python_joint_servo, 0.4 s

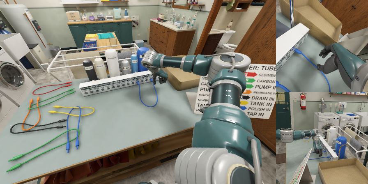R joints 113 70 -122 91 -113 97 -52, 498 -500 941, 9 2 -100, -28 -96 -4, 30, tips 15 24 124, 23 69 125, 6 69 125, -9 40 66, -21 39 59. Torso joints 654. Base. Head -36 43. Camera 120 -54 1380, 59 -43 -68, -59 -81 0
arm.servo_j([1.968, 1.214, -2.126, 1.595, -1.971, 1.693, -0.913])
arm.gripper.move(0.030)
arm.move_thumb(0.015, 0.024, 0.124)
arm.move_index(0.023, 0.069, 0.125)
arm.move_middle(0.006, 0.069, 0.125)
arm.move_ring(-0.009, 0.040, 0.066)
arm.move_little(-0.021, 0.039, 0.059)
torso.move(0.654)
base.move(0.000, 0.000, 0.000)
head.move(-0.627, 0.749)

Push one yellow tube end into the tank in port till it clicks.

arm.servo_j([1.968, 1.209, -2.125, 1.597, -1.970, 1.698, -0.907])
arm.move_index(0.023, 0.070, 0.125)
arm.move_middle(0.006, 0.070, 0.125)
arm.move_ring(-0.010, 0.040, 0.065)
base.move(0.007, 0.019, 0.001)
head.move(-0.626, 0.749)
